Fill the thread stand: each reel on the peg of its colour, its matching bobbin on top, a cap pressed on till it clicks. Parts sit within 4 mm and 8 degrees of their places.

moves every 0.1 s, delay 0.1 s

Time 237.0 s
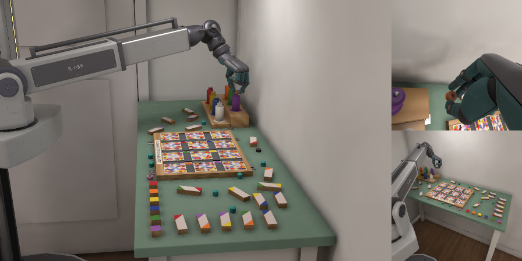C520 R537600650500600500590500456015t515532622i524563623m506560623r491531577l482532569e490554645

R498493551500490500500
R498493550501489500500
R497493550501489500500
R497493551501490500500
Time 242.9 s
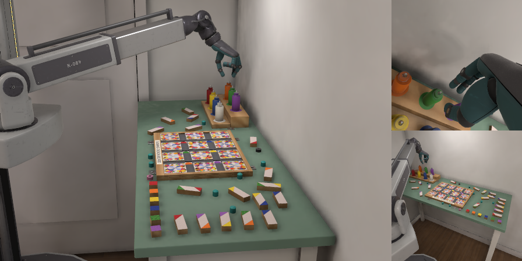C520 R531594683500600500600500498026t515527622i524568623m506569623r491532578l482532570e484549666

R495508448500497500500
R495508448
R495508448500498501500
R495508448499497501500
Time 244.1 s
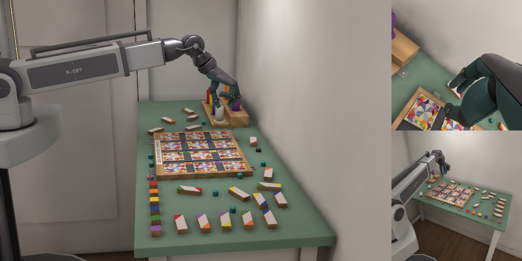C520 R524606614500600500599500512026t515527622i524568623m506569623r491532578l482532570e473559602

R495508448500498501500
R495508448500498500500
R494508449500497500500
R494508449499497500500
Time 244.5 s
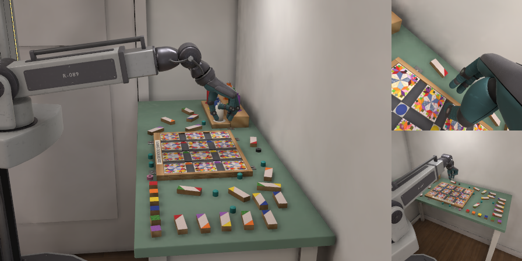C520 R521609591500600501599500516026t515527622i524568623m506569623r491532578l482532570e470562582

R495509448499498500500
R495509448500498500500
R495508448500497500500
R495508448499497501500
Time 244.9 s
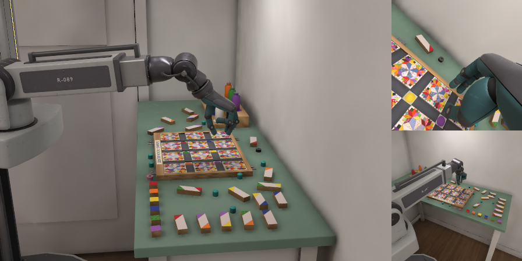C520 R519613569501600501598499520026t515527622i524568623m506569623r491532578l482532570e467565563

R495509448499498501500
R495508449500498500500
R495508449500497500500
R495509449500497500500
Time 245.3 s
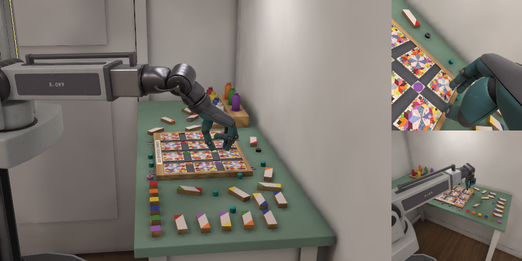C520 R516616546500600501597500524026t515527622i524568623m506569623r491532578l482532570e466568543

R495510449500498500500
R495510450499498501500
R495511453499497501500
R496514462
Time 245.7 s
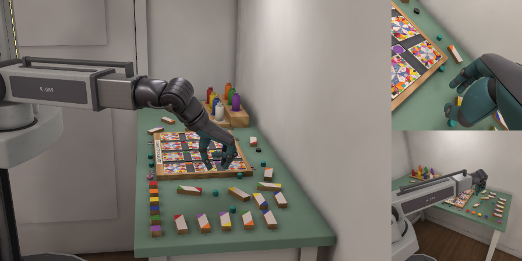C520 R514621523500600501596500528026t515527622i524568623m506569623r491532578l482532570e466572524

R498514474500499500500
R499508487
hold
hold
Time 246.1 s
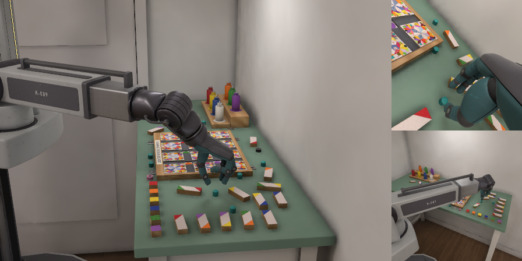C520 R513625514500600501595500530026t515527622i524568623m506569623r491532578l482532570e465576513

R501500500
hold
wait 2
R500501501
hold
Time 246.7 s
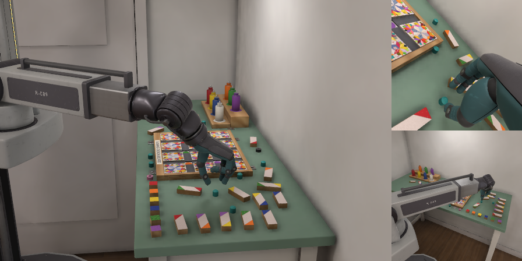C520 R513625514500600501595500530026t515527622i524568623m506569623r491532578l482532570e465576513

hold
R501500499
hold
R500505500t500502500i500499500m500498500
R500515500
R501519499
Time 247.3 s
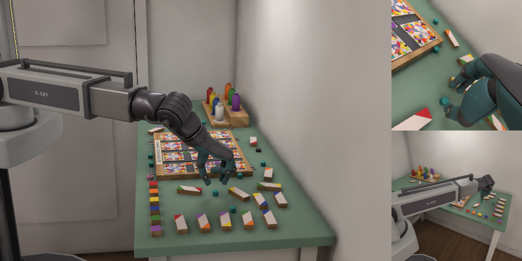C520 R513626514500600501595500530026t515527622i524568623m506568623r491532578l482532570e465577513

R501516499
R500511500
hold
hold
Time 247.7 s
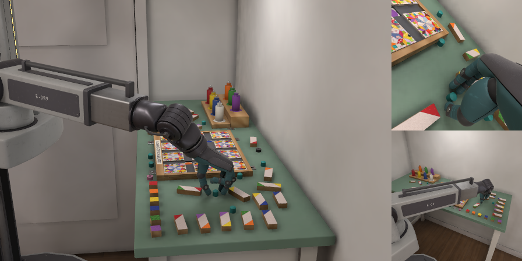C520 R513633514500600501595500530023t515529622i524567623m506567623r491532578l482532570e465582513

hold
Rt500504500i500494500m500495500
Rt500505500i500493499m500494500
Rt500505500i500493499m500494500
Rt500501499i499500500m500498499
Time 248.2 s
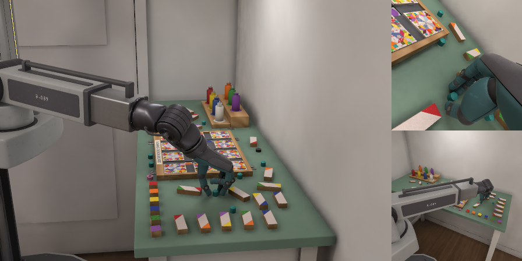C520 R513633514500600500595500530015t515532622i524562623m506562623r491532578l482532570e465582513

Rt500505498i499498499m500497498r500499498l501500499
Rt500501500i500499500m500498500r500500499l500501500
Ri500499500m500499500
Rt500504499i500499500m500498499r500499498l501500499
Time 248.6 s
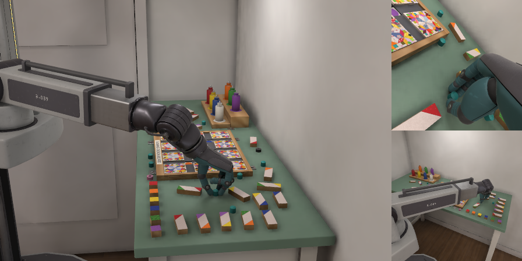C520 R513633514500600500595500530011t515534622i524560622m506560623r491531578l482532570e465582513

Rr500499496l501499496
Ri500498499m500497499
Rr500499496l501499496
Rr500499496
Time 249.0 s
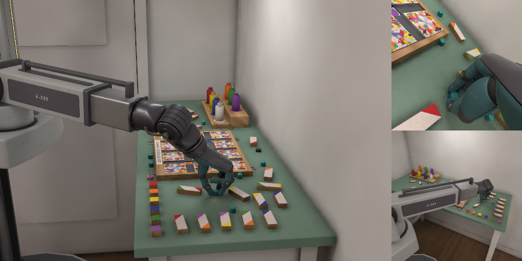C520 R513633514500600500595500530009t515536621i524559622m506560622r491531575l482531567e465582513

Rm500497499r500499496
R501496500l501500499
R501488501
R503482511
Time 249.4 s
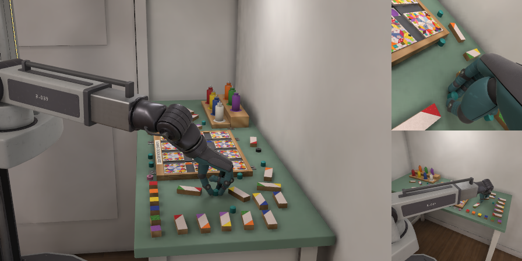C520 R513633514500600501595500530009t515535621i524559622m506559623r492530572l482531564e465582513

R505480528t500504499m500496499r500500497l501500500
R507482541l501500499
R509485547
R509488550500500500500t500505498i499498500r500500497
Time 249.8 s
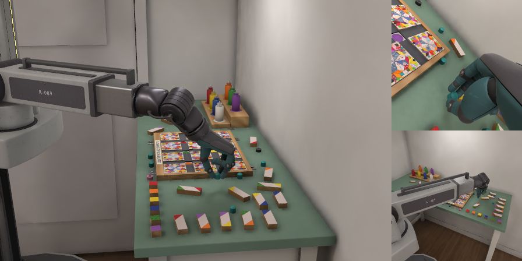C520 R515624528500600500595500530009t515535622i524559622m506559623r492530570l483531562e467574527

R509488552t501506498r500500497l501500499
R509489552m500496498r500500497
R509491551r500500497
R509490551
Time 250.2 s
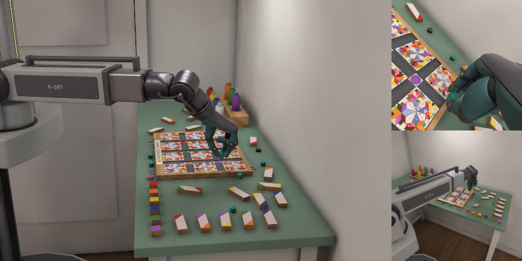C520 R519619551500600500595500530008t516536621i523559622m506559623r492529568l483530561e470570547

R509490551
R509490550
R509490551
R509490551
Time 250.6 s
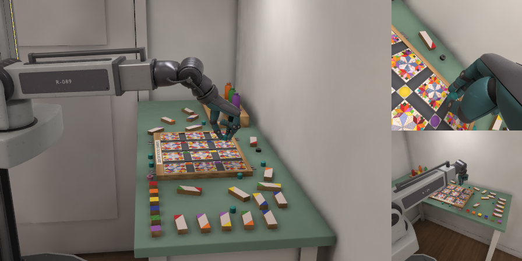C520 R523614574500600500596500530008t516536621i523559622m507559623r492529568l483530560e473566566

R509490551
R509490551
R509490550
R510490551t499505498r500500498l501501500
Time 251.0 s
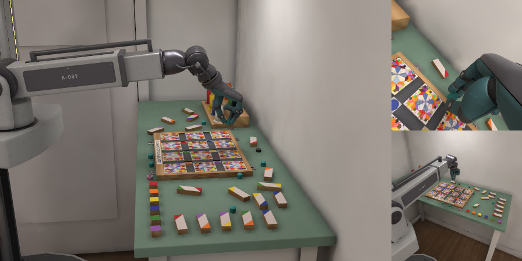C520 R526610594500600500595500530008t516536621i523559622m507559623r492529568l483530560e476563580

R509490550
R509490550
R509490550
R509490551
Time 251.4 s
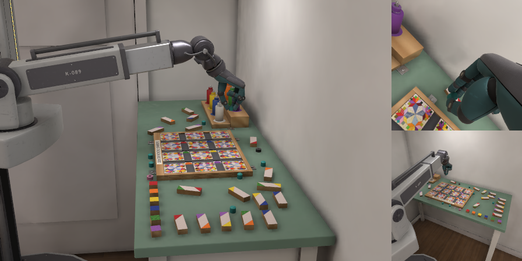C520 R530606618500600500595500530008t515535621i523559622m507559623r492529567l483531560e481559599

R509489550
R509489551
R509490550
R509491550
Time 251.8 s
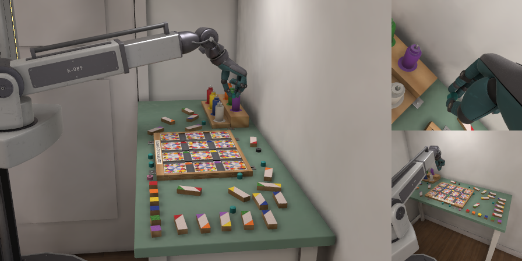C520 R534601644500600500595500530008t515535621i523559622m507559623r492529567l483531560e487554624

R509492551
R508496545
R506502533
R504504520
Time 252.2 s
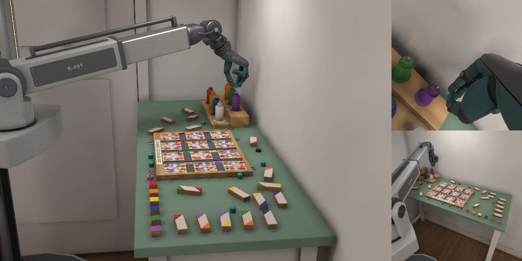C520 R537598665499600500595501530008t515535621i523559622m507559623r492529567l483531560e491553642

R501502507
hold
R500500498
R501500499
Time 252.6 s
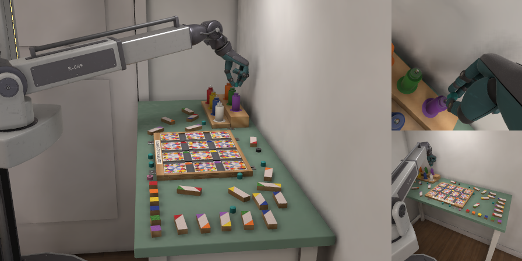C520 R538599669500600500595500530008t515535621i523559622m507559623r492529567l483531560e491553643

hold
hold
R501499498
hold
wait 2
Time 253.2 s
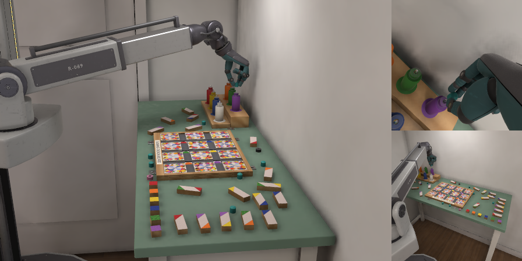C520 R538599668500600500595500530008t515535621i523559622m507559623r492529567l483531560e491553643

R500503498
R501506498
R501508498
R501508498
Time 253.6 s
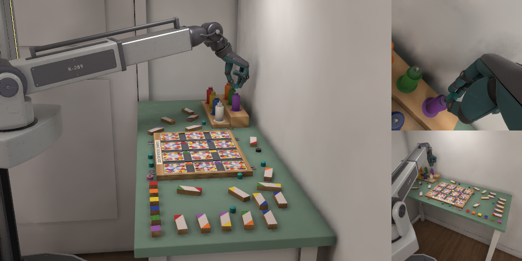C520 R538601668500600500595500530008t515535621i523559622m507559623r492529567l483531560e491555643

R500507499
R500506499
R500504499
R501502499
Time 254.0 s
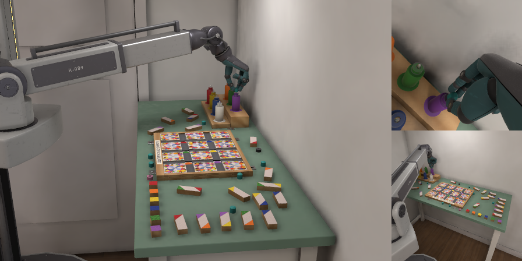C520 R538604668500600500595500530008t515535621i523559622m507559623r492529567l483531560e491557643

hold
hold
Rt500504499i500499500
Rt500501500i500499500m500499500r500500499
Rt500499500i500501500m500501500r500500501l500500501
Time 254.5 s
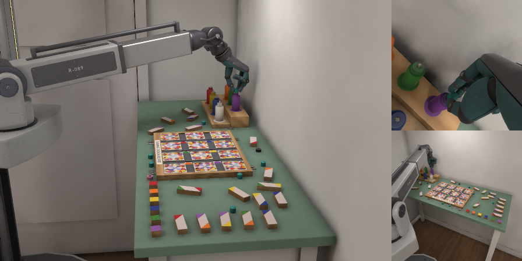C520 R538604668500600500595500530008t515535621i523559622m507559623r492529567l483531560e491558643

Rr499500500l499500500
Rt500499500m500501500r500500499l500500499
Rt500499500i500502500m500501500r500500499l501500500
Rt500497500i500504500m500504500l501500500
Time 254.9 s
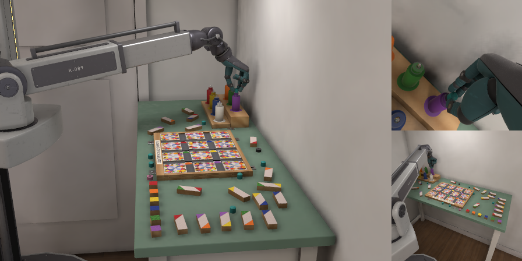C520 R538604668500600500595500530011t515534621i523560622m507560623r492529568l482531560e491558643

Rt500497500i500504500
Rt500497500m500505500r500500503l500500502
Rt500498500i500502500r499501505
Ri500502500r499501505l500500506
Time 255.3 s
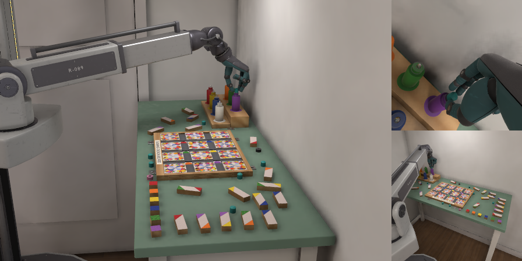C520 R538604668500600500595500530019t515531622i523563622m507565623r493529568l483531560e491558643

Rr499501507l499501507
Ri500501500l499501505
Rr500501504l500502504
Rr500501502l500501504
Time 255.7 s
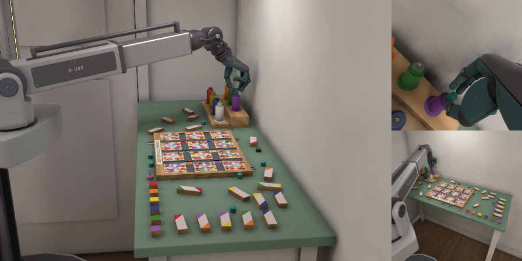C520 R538604668500600500595500530021t515530621i523565623m507566623r492531577l482532567e491558643

Ri500501500
Rr500500501
R500498499t500501500m500498500
R499489499t500504500i500497500m500495500
R499481499
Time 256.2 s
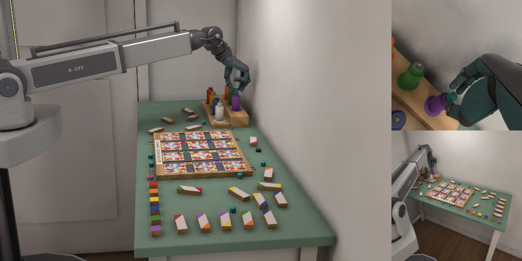C520 R538602668500600500595500530019t515531621i523566623m507564623r492531578l482532570e491556643

R499483499m500495500
R500488499t500503501i500497500m500495500
R501494499499500500500t500503501i500497500m500495500
Rt500503500i500497500
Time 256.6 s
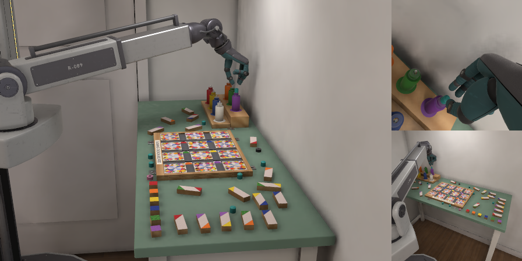C520 R538597668500600500595500530010t515535622i523562623m507558623r492531578l482532570e491551643

Rt500504500i500497500
R500500499i500496499
Rt500504499i500499500m500498499r500500499
Rt501512495i499495498m499494497r500499496l501499498
